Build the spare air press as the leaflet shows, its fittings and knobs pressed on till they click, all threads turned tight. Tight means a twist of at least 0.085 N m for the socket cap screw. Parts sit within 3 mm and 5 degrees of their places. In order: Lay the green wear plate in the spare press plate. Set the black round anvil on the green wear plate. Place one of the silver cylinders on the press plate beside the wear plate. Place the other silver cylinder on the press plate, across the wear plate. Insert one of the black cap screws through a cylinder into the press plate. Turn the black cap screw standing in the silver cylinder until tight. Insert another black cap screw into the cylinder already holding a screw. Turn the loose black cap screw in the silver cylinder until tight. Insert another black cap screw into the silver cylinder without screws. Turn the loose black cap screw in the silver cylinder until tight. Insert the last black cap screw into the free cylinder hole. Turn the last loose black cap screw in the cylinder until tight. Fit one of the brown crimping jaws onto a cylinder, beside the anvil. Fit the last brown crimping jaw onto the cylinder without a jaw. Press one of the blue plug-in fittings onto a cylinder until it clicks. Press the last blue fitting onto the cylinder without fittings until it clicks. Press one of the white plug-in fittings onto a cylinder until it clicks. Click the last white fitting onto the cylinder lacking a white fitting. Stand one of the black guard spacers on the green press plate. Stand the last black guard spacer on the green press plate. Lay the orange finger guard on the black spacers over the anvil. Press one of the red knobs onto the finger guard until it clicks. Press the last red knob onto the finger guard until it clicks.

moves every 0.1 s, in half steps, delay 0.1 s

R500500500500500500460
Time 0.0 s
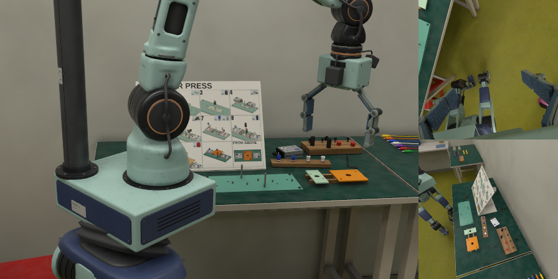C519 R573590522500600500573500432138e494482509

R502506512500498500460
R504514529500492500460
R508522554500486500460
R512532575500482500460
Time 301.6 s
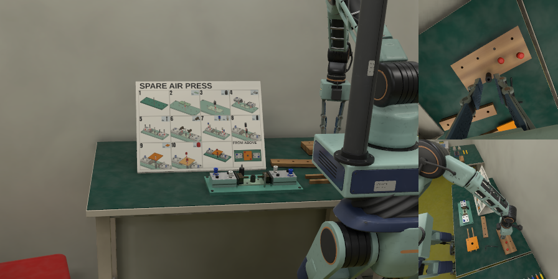C519 R612641689500600500600500492030e592512625

R500510500
hold
R498500499500500500470
hold
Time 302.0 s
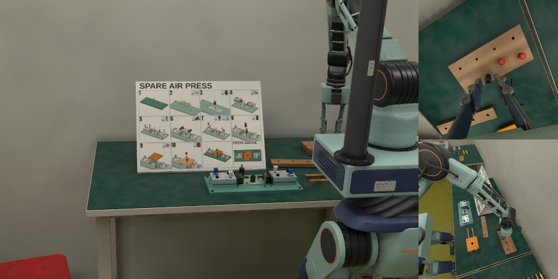C519 R612643689500600500600500492030e593514626

R500500500
hold
hold
hold
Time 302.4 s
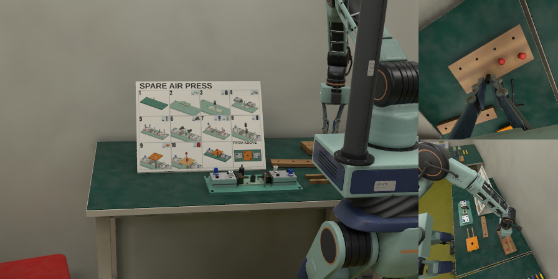C519 R612644689500600500600500492014e593514626

hold
hold
R500478500
R496454494
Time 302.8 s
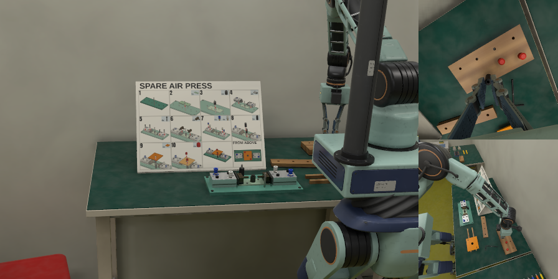C519 R612643689500600500600500492014e593514626

R482438475500502500500
R465440455500504500500
R448460434500508500500
R436486420498508499500
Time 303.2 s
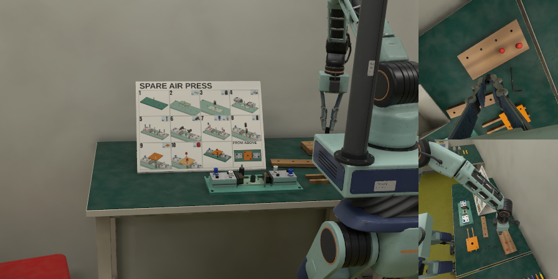C519 R607631682500600501599500489014e591505618

R433498417498508499500e463468445
R432500416497510501500e464470443
R432500414497510501500
R432500414498508499500
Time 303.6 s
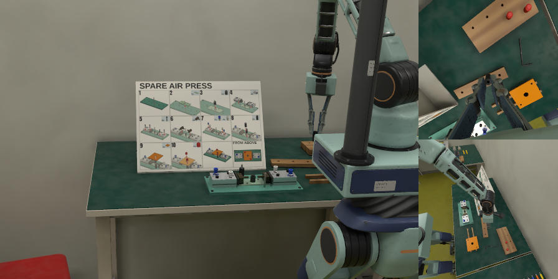C519 R590630661500600501598500481014e582495602

R432500414500508500500
R430500414499508502500
R432498416497508501500
R433498417497510501500
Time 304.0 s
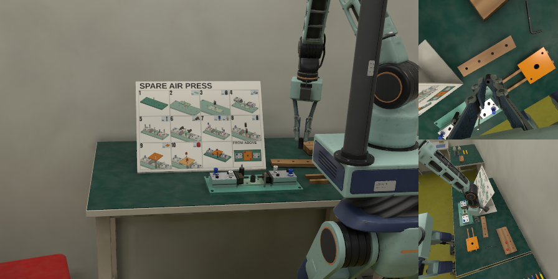C519 R577630645500600501597500476014e579490591

R432500414498510499500
R432500414500508500500
R430498414499508502500
R433498417499508502500
